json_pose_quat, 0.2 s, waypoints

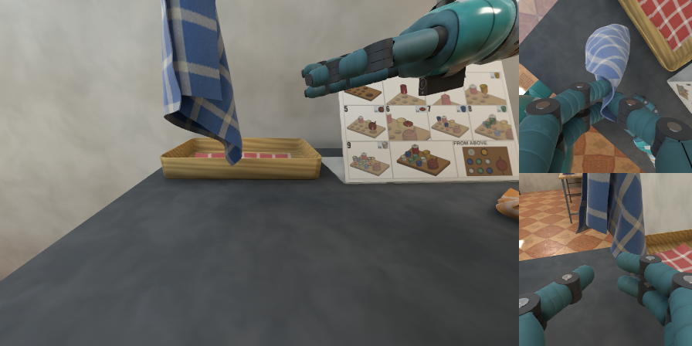R 416 -68 997, 16 95 -26, 99 -17 0, 20, tips 0 -19 146, 12 18 146, -12 18 147. L 446 76 1218, 0 -1 -100, 73 -68 0, 0, tips 0 9 147, 12 -4 147, -12 -4 148. Base. Head 0 23. Camera 192 0 975, 92 0 -39, 0 -100 0
{"right": {"position": [0.416, -0.068, 0.997], "rotation": [0.394, -0.605, -0.511, -0.466], "gripper": 0.020, "thumb": [0.000, -0.019, 0.146], "index": [0.012, 0.018, 0.146], "middle": [-0.012, 0.018, 0.147]}, "left": {"position": [0.446, 0.076, 1.218], "rotation": [0.004, 0.917, 0.398, -0.004], "gripper": 0.000, "thumb": [0.000, 0.009, 0.147], "index": [0.012, -0.004, 0.147], "middle": [-0.012, -0.004, 0.148]}, "base": [0.000, 0.000, 0.000], "head": [0.000, 0.399]}

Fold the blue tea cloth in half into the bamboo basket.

{"right": {"thumb": [0.000, -0.019, 0.145], "middle": [-0.012, 0.018, 0.146]}, "left": {"position": [0.446, 0.077, 1.218], "rotation": [0.004, 0.895, 0.447, -0.004], "thumb": [0.000, -0.005, 0.140], "index": [0.012, 0.006, 0.143], "middle": [-0.012, 0.007, 0.143]}, "head": [0.000, 0.400]}
